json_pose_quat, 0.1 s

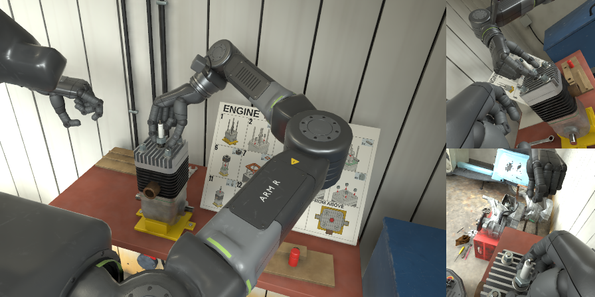R 478 -25 255, -42 4 -91, 8 100 0, 15, tips 15 27 124, 16 70 126, 6 44 74, -10 40 66, -21 39 60. L 467 163 262, 11 -36 -93, -29 88 -37, 17, tips 17 -24 106, 17 -69 108, 6 -44 74, -10 -40 66, -21 -39 59. Base. Camera -108 -326 633, 82 23 -52, 30 -95 5
{"right": {"position": [0.478, -0.025, 0.255], "rotation": [0.218, -0.039, -0.975, -0.010], "gripper": 0.015, "thumb": [0.015, 0.027, 0.124], "index": [0.016, 0.070, 0.126], "middle": [0.006, 0.044, 0.074], "ring": [-0.010, 0.040, 0.066], "little": [-0.021, 0.039, 0.060]}, "left": {"position": [0.467, 0.163, 0.262], "rotation": [0.029, -0.156, 0.969, -0.188], "gripper": 0.017, "thumb": [0.017, -0.024, 0.106], "index": [0.017, -0.069, 0.108], "middle": [0.006, -0.044, 0.074], "ring": [-0.010, -0.040, 0.066], "little": [-0.021, -0.039, 0.059]}, "base": [0.000, 0.000, 0.000]}

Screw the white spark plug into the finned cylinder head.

{"right": {"position": [0.504, -0.016, 0.255], "rotation": [0.217, -0.040, -0.975, -0.009], "gripper": 0.013, "index": [0.015, 0.066, 0.126], "middle": [0.006, 0.044, 0.073], "ring": [-0.010, 0.040, 0.065]}, "left": {"position": [0.468, 0.163, 0.262], "index": [0.017, -0.069, 0.107]}}
